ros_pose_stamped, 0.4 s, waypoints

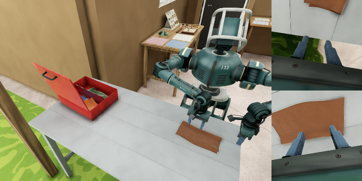R 434 21 94, 0 0 -100, 1 -100 0, 60. L 433 246 119, 0 -1 -100, -100 -1 0, 40. Base. Camera 1144 82 833, -66 -45 -60, -55 84 -2
right_pose: {position: {x: 0.4343, y: 0.0212, z: 0.0935}, orientation: {x: 1.000, y: 0.007, z: -0.001, w: 0.001}}
right_gripper: {position: 0.0600}
left_pose: {position: {x: 0.4328, y: 0.2464, z: 0.1191}, orientation: {x: 0.711, y: -0.703, z: 0.002, w: 0.004}}
left_gripper: {position: 0.0402}
base: {forward: 0.0000, left: 0.0000, turn_left: 0.000}

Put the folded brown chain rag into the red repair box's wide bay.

right_pose: {position: {x: 0.4250, y: 0.0530, z: 0.0156}, orientation: {x: 1.000, y: 0.007, z: -0.001, w: 0.001}}
left_pose: {position: {x: 0.4329, y: 0.2464, z: 0.1186}, orientation: {x: 0.711, y: -0.703, z: 0.001, w: 0.004}}
